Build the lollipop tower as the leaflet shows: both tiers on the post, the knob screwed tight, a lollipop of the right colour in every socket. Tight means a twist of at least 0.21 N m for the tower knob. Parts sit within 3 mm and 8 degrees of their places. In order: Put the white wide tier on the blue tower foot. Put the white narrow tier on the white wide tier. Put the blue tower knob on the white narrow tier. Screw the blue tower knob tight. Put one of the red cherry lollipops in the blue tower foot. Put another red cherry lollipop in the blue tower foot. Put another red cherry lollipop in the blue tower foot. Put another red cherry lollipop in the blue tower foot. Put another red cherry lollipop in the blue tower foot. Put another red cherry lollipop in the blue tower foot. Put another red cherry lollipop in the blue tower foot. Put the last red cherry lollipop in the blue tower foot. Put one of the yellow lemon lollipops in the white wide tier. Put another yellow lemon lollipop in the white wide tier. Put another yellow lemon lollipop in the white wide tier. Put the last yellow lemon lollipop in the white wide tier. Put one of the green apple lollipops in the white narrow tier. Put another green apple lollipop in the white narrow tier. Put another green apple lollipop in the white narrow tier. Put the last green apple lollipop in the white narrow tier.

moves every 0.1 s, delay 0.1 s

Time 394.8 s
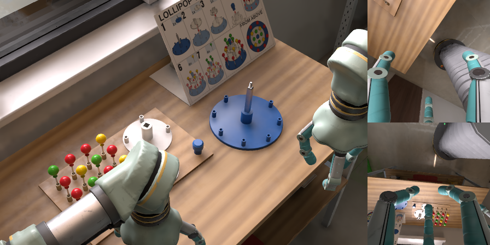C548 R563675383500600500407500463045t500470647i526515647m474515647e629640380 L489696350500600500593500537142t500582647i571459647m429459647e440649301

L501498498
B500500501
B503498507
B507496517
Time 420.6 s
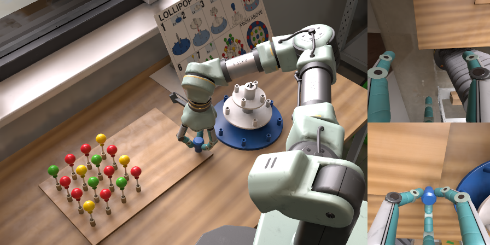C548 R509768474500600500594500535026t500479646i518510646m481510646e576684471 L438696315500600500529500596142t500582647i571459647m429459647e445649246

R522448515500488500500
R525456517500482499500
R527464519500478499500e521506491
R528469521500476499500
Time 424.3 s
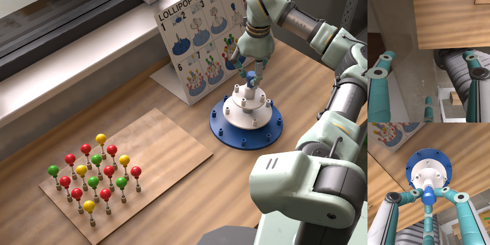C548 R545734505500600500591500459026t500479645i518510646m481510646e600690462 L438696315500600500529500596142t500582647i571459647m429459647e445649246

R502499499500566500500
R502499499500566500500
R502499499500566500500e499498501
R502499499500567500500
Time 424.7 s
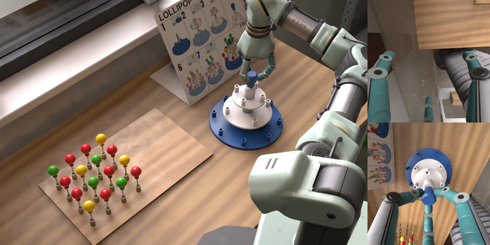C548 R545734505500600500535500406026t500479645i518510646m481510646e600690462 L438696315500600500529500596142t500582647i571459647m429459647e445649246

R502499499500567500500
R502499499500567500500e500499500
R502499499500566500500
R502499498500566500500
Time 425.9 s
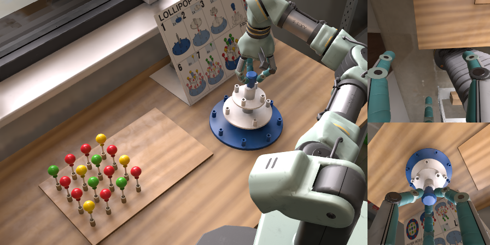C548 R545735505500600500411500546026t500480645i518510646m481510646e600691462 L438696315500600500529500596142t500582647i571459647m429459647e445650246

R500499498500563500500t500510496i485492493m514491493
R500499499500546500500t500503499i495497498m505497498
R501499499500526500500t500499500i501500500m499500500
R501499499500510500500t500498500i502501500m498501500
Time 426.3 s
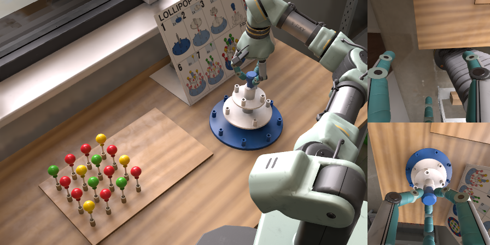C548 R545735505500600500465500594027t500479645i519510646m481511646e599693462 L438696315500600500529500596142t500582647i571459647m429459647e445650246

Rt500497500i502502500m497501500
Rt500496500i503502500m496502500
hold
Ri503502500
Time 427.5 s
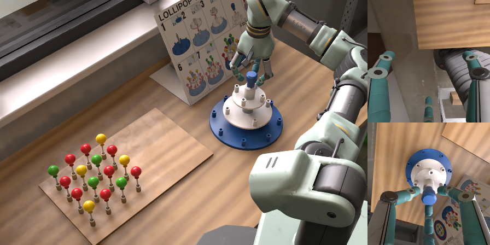C548 R545734505500600500429500571041t500471646i525514646m475514646e600691462 L438696315500600500529500596142t500582647i571459647m429459647e445649246

R500498499500433500500
R501498498500433500500e500490501
R501498498500434500500
R501498499500434500500
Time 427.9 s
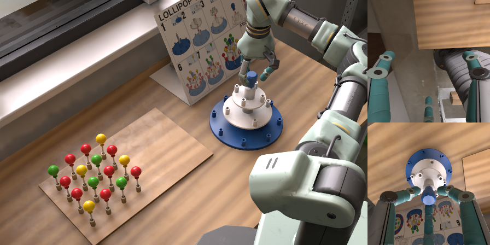C548 R545734505500600500400500498042t500471646i525514646m475514646e600688462 L438696315500600500529500596142t500582647i571459647m429459647e445650246

R501498499500434500500e499492501
R500498499500433500500
R500498499501433500500
R500498498501433500500e500493500
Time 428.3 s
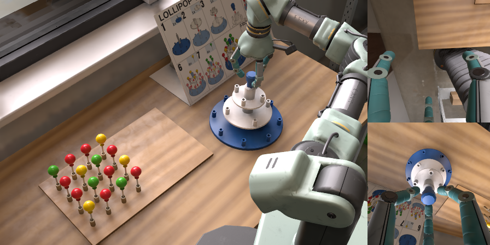C548 R545734505500600500432500427042t500471646i525514646m475514646e601685462 L438696315500600500529500596142t500582647i571459647m429459647e445650246

R501498498501433500500
R501498499500434500500
R501499499500434500500e499493501
R501499499500434500500
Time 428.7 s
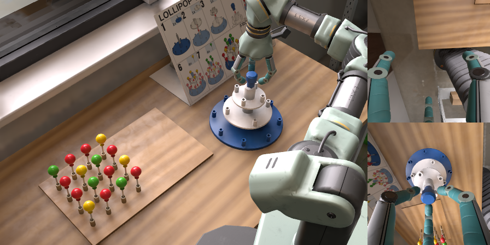C548 R545734505500600500506500400042t500471646i525514646m475514646e601682462 L438696315500600500529500596142t500582647i571459647m429459647e445649246

R500498499500433500500
R501498499500433500500e498492501
R501498499500433500500
R501498499500433500500
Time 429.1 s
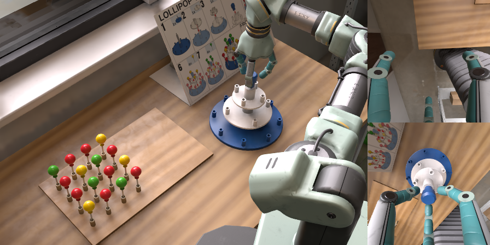C548 R545734505500600500576500435042t500471646i525514646m475514646e601679462 L438696315500600500529500596142t500582647i571459647m429459647e445650246

R501498499501434500500e500496500
R501498498501434500500
R500498498500433500500
R501498499500433500500
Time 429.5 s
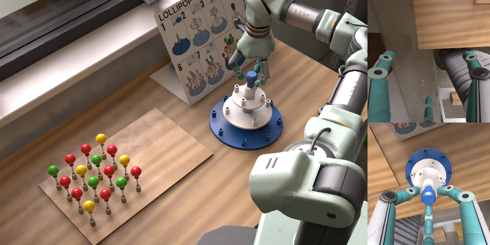C548 R545734505500600500600500509042t500471646i525514646m475514646e602677462 L438696315500600500529500596142t500582647i571459647m429459647e445649246

R501499499500433500500e499494500
R501499499500434500500
R500498499500433500500
R500498499500433500500e497494501
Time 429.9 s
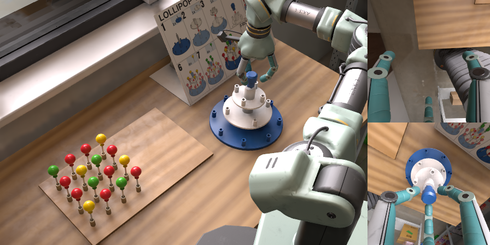C548 R545734505500600500562500578042t500471646i525514646m475514646e602674461 L438696315500600500529500596142t500582647i571459647m429459647e445650246

R501498499500437500500t500504500i497498500m503498500
R501499498500455500500t500512500i490494500m510495500
R501499499500475500500i490494500m510495500
Rt500501499i498499499m502499499
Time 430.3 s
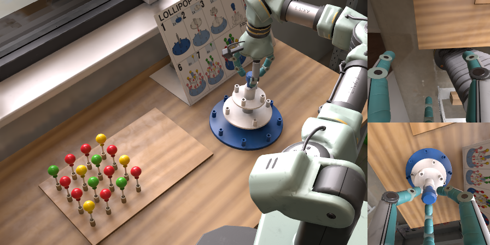C548 R545734505500600500493500600034t500476647i522513647m478513646e601672461 L438696315500600500529500596142t500582647i571459647m429459647e445650246

Rt500504497i493495496m506496496
Rt500510494i486491491m513493492
Rt500514493i483489490m517491491
Rt500514494
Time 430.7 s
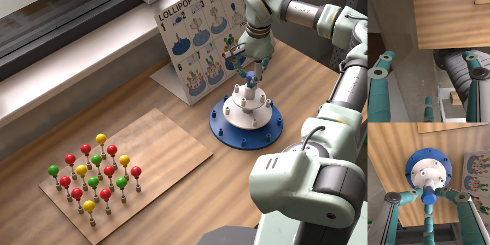C548 R545735505500600500485500599027t500478646i519511646m481510645e601671461 L438696315500600500529500596142t500582647i571459647m429459647e445650246

R501498498501504500500
R501498498501522500500e500506501
R501498498500543500500i484489491
R500498499500559500500
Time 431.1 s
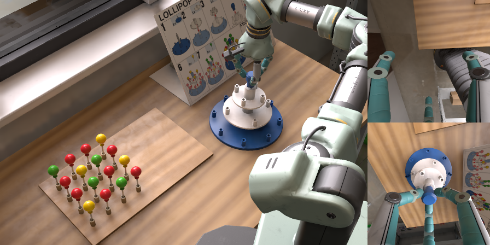C548 R545735505500600500499500600026t500479645i519511646m482511645e602672461 L438696315500600500529500596142t500582647i571459647m429459647e445650246

R500498499500564500500
R500498499500566500500t500514494i482489490m515490492e499508501
R500498499500566501500
R501498499500566500500
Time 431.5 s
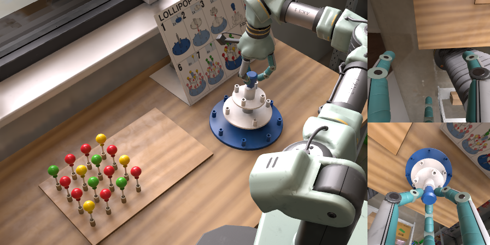C548 R545735505500600500569500573026t500479645i519510646m482511645e601674462 L438696315500600500529500596142t500582647i571459647m429459647e445649246

R501498499500566500500e498508502
R501498499501566500500
R501498499501566500500
R501498499501566500500e500509501
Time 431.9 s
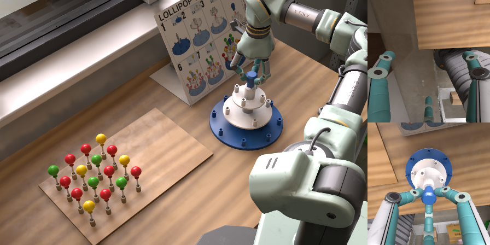C548 R545735505500600500600500502026t500479646i519510646m482511645e601677462 L438696315500600500529500596142t500582647i571459647m429459647e445650246

R501498499500566500500
R501498499500566500500
R501498499500566500500
R501498499500566500500e498508502
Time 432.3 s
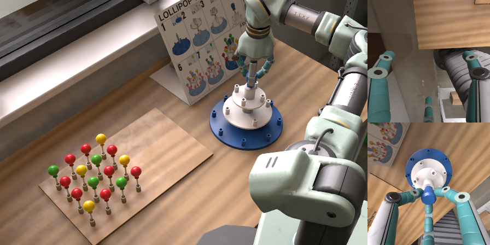C548 R545735505500600500571500430026t500479646i519510646m482510645e602679462 L438696315500600500529500596142t500582647i571459647m429459647e445649246

R501498498500566500500
R501498498500566500500
R501498498500566500500e497509501 Le499500502
R501498498500566500500
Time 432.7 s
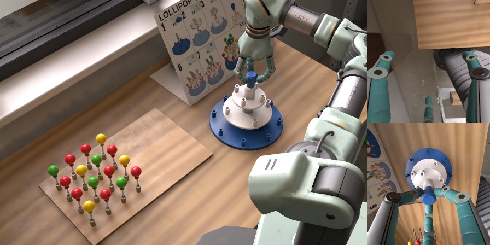C548 R545735505500600500500500400026t500479646i519510645m482510645e601682462 L438696315500600500529500596142t500582647i571459647m429459647e445650246

R501498498500566500500
R501499498500566500500
R501499498500566500500e498509500 L501499498
R501498498500566500500m515489492
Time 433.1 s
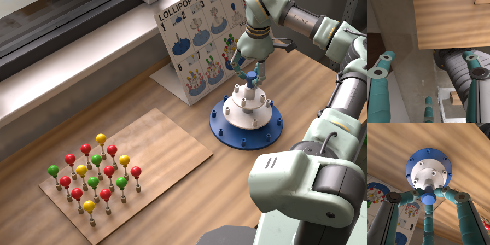C548 R545735505500600500429500430026t500479646i519510645m482510645e601684462 L438696315500600500529500596142t500582647i571459647m429459647e445650246

R501498498500566500500
R501499498500566500500e497509501
R501499498500566501500
R501499498500566501500e495512502
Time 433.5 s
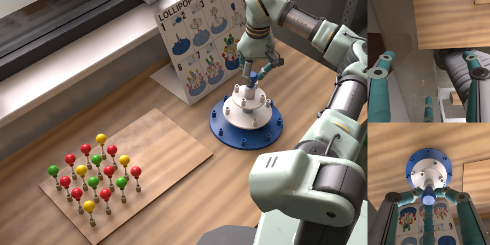C548 R545735505500600500400500502026t500479646i518510645m482510645e601687462 L438696315500600500529500596142t500582647i571459647m429459647e445650246

R501499498500566500500
R501499498500566500500
R501499498500562500500t500511495i487491493m512492494e496509501
R501499498500545501500t500504498i495497498m504497498
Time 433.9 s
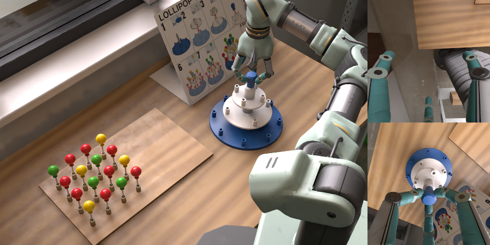C548 R545735505500600500432500573026t500479646i518511645m482510645e600691462 L438696315500600500529500596142t500582647i571459647m429459647e445650246

R501499498500526501500t500499500i501500500m499500500
Rt500498500i502501500m498501500
Rt500497500i502501500m497501500
Rt500496500i503502500m497501500
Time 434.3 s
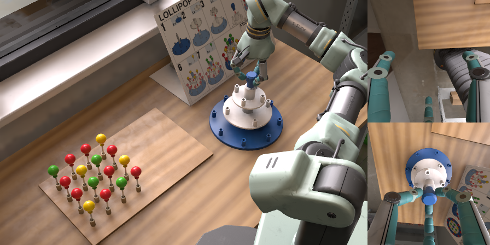C548 R545735505500600500458500591031t500477646i521512646m480512646e599693462 L438696315500600500529500596142t500582647i571459647m429459647e445650246

hold
Rt500498500m498501500
R500497499500499500500t500498500i502501500
R500497499500494500500t500498501m498501501
R501496500500486500500t500498501i501501501m498501501
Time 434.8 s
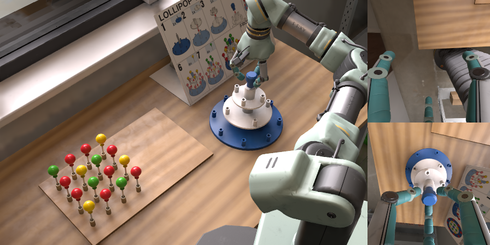C548 R545735505500600500458500591037t500473646i523514646m477513646e599693462 L438696315500600500529500596142t500582647i571459647m429459647e445650246

R501497500500469500500i501501501
R501497499500452500500m499501500e500493501
R501498499500440500500
R501498498500436500500
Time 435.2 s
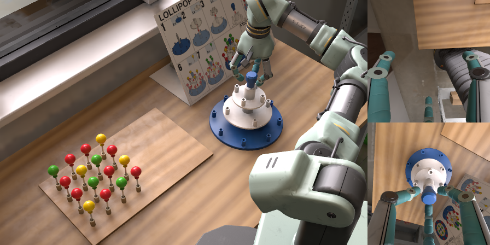C548 R545735505500600500432500573041t500472647i525515647m475514646e600691462 L438696315500600500529500596142t500582647i571459647m429459647e445650246

R501498499501435500500e500491501
R500498499501435500500
R500498499500435500500
R501498499500435500500e498491502
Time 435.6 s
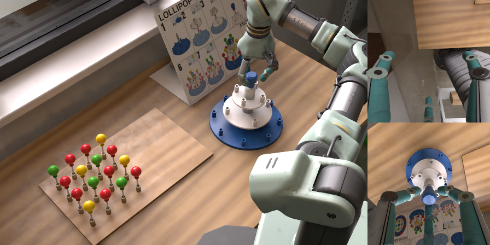C548 R545735505500600500400500504041t500471647i525515647m475514646e600688462 L438696315500600500529500596142t500582647i571459647m429459647e445650246

R501498499500435500500
R501498498500435500500
R501499498501436500500e501492500
R500498498500435500500
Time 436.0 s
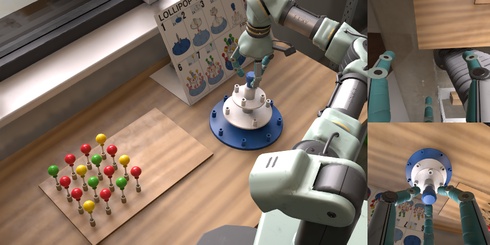C548 R545735505500600500427500432041t500471647i525515647m475514646e601685462 L438696315500600500529500596142t500582647i571459647m429459647e445650246

R500498499500435500500
R501498499500435500500e498493500
R501498499500435500500
R501498499501435500500
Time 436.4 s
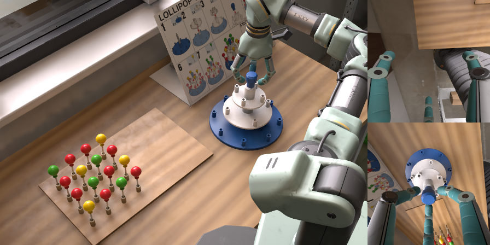C548 R545735505500600500496500400041t500471647i525515647m475514646e601681462 L438696315500600500529500596142t500582647i571459647m429459647e445650246

R501498499500435500500e499495501
R501498499500435500500
R500498499500435500500
R500499498500435500500
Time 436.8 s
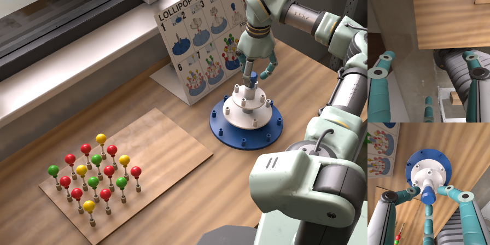C548 R545734505500600500568500426041t500471647i525515647m475514646e601680462 L438696315500600500529500596142t500582647i571459647m429459647e445650246

R501499498500435500500e498494501
R501498498500435500500
R501498499500435500500
R501498499500435500500e498494501
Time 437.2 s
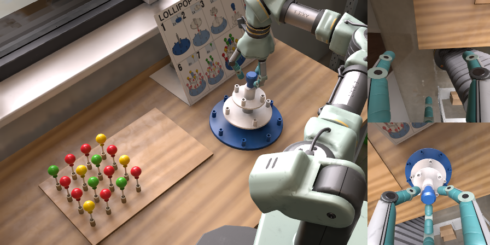C548 R545735505500600500600500496041t500471647i525515647m475514646e601677462 L438696315500600500529500596142t500582647i571459647m429459647e445650246

R501498499500436500500
R501498499500436500500
R501498499500435500500e499495500
R500498499500435500500
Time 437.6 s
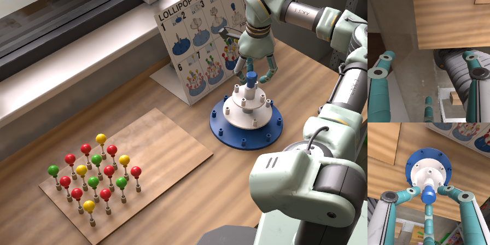C548 R545735505500600500574500567041t500471647i525515647m475514646e601674462 L438696315500600500529500596142t500582647i571459647m429459647e445650246

R500498499500435500500
R500499499500438500500t500504500i496497500m503498500e497494501
R501499499500456500500t500512500i489493500m510494500
R501500499500476500500t500512500
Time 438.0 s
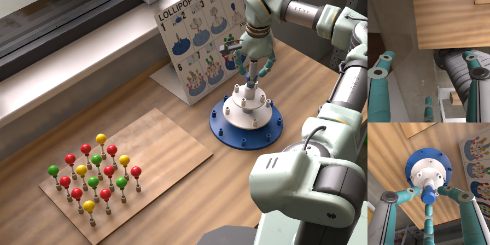C548 R545735505500600500505500600040t500472647i524514647m475514646e601672461 L438696315500600500529500596142t500582647i571459647m429459647e445650246

R501499499500491500500t500502499i497498498m502499499
Rt500506496i492495495m506496496
R501500499t500512493i485490490m514492491
Rt500516492i482488489m517490490
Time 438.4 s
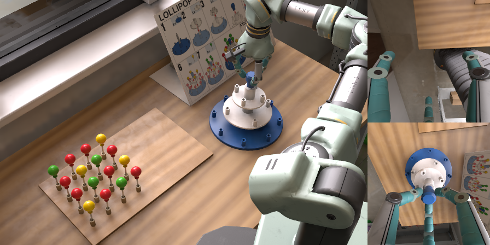C548 R545735505500600500483500599028t500478647i519512647m481511646e601671461 L438696314500600500529500596142t500582647i571459647m429459647e445650246

Rt500515493m516491491
R501497499500504500500t500511495i487491493m512494494
R501497499500523500500t500509496i489492494m510495496
R501498499500544500500t500510495i488491493m511494495e500508501
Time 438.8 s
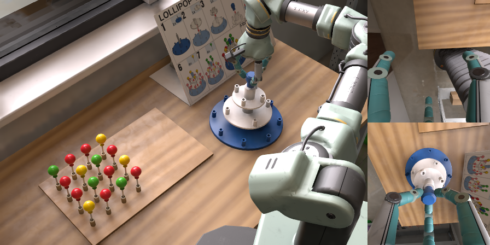C548 R545735505500600500484500599026t500479646i518511646m482510645e601671461 L438696315500600500529500596142t500582647i571459647m429459647e445650246

R501498499501559500500m510493495
R500498498501564501500t500511495
R500498498500566500500
R501498499500566500500t500513495i485491493m512492494e499508501
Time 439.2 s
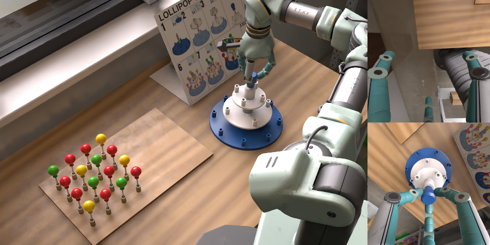C548 R545735505500600500543500590026t500478646i519510646m482510645e601674462 L438696315500600500529500596142t500582647i571459647m429459647e445649246

R500498499500566500500t500514494i483490491m514491493
R500498499501566500500t500515493i482489490m514490492
R501498499501566500500i483489490e498508502
R501498499501566500500
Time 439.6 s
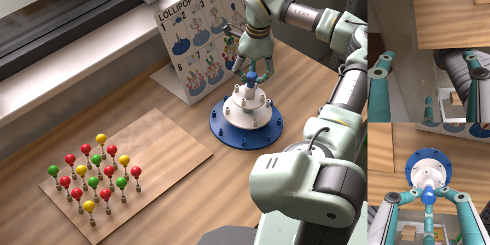C548 R545735505500600500595500532026t500478646i518510646m482510645e601676462 L438696315500600500529500596142t500582647i571459647m429459647e445650246

R501498499500566501500
R501498499500566501500
R501498499500566500500e499509502
R501498499500566500500
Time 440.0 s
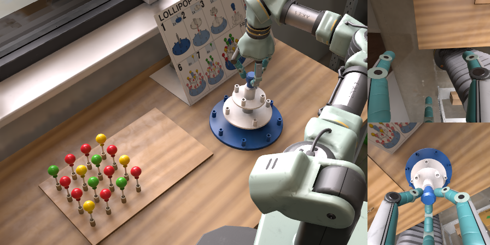C548 R545735505500600500589500455026t500478646i518510646m482510645e602678462 L438696315500600500529500596142t500582647i571459647m429459647e445650246

R500498500500567500500
R501498500501567500500
R501498499500566500500e497508502 Le500500501
R501498499500566500500
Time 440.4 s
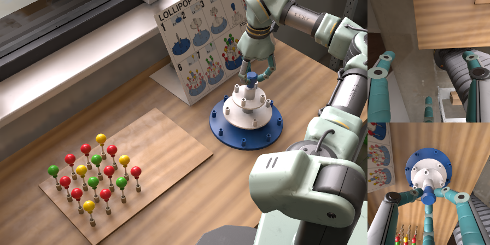C548 R545735505500600500530500405026t500479645i518511646m482510645e601681462 L438696315500600500529500596142t500582647i571459647m429459647e445650246

R501498500500566500500
R501498499500566500500e497508501
R501498499500566500500
R501498499500566500500
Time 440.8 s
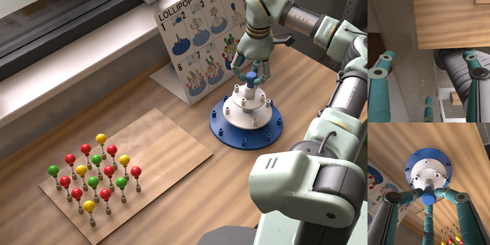C548 R545735505500600500453500412026t500479645i518511646m482511645e601683462 L438696315500600500529500596142t500582647i571459647m429459647e445649246

R502498499500566500500e497509501
R502498499500566500500i484487491m514489492
R501498499500566500500
R501498499500566500500e495510502
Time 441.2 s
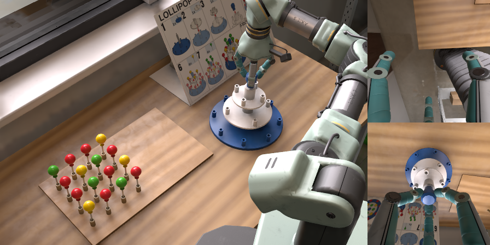C548 R545735505500600500404500472026t500479645i518510646m482511645e601687462 L438696315500600500529500596142t500582647i571459647m429459647e445649246

R502498499500566500500
R501498498500566500500
R501498498500566500500
R501498498500563500500t500511495i487491493m510491494e495508502
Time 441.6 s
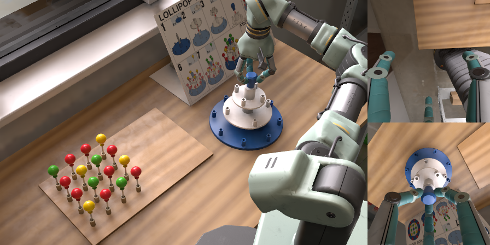C548 R545735505500600500413500549026t500479645i519510646m483511645e600690462 L438696315500600500529500596142t500582647i571459647m429459647e445649246

R501498498500546500500t500504498i495497498m504497498
R501498498500526500500t500499500i501500500m499500500
Rt500498500i502501500m498501500
R501499498500503500500t500497500i503501500m497501500
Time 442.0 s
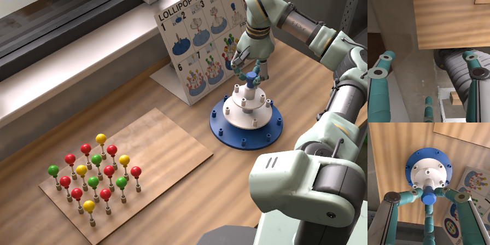C548 R545735505500600500456500590028t500477646i520511646m482511645e599692462 L438696315500600500529500596142t500582647i571459647m429459647e445650246

Rt500497500i503502500m497501500
Ri502501500
Rt500498500i502502500m498501500
R501498499500499500500t500498500i502502500m497501500
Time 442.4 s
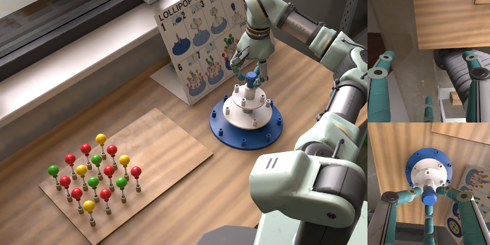C548 R545735505500600500458500591035t500474646i523512646m479513645e599692462 L438696315500600500529500596142t500582647i571459647m429459647e445649246

R501497499500494500500t500498501m497501501
R500497499500486500500
R500497499500469500500
R500498499500452500500t500499500e499495501
